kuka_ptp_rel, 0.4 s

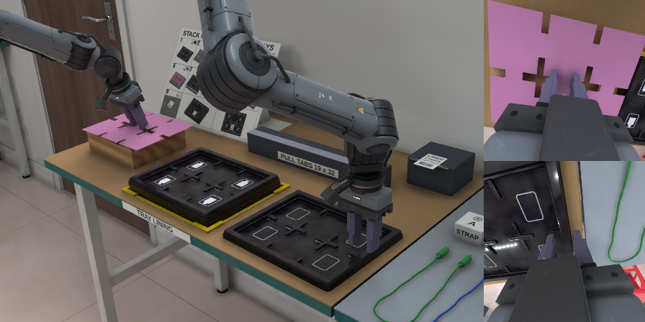R joints -37 33 19 91 -55 -43 49, 158 -487 48, 0 0 -100, -2 -100 0, 32. L joints -46 32 -6 116 -9 -46 40, 216 320 94, 34 1 -94, 3 -100 0, 26. Torso joints 653. Base. Camera -727 -1087 732, 62 66 -42, 70 -71 -7

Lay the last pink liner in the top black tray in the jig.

R: PTP_REL {A1 0.06, A2 -0.05, A3 -0.09, A4 -0.02, A5 0.07, A6 -0.03, A7 -0.03}
L: PTP_REL {A1 3.19, A2 -4.12, A3 -15.24, A4 2.42, A5 21.41, A6 -5.52, A7 -14.89}
L: GRIP(23.2)
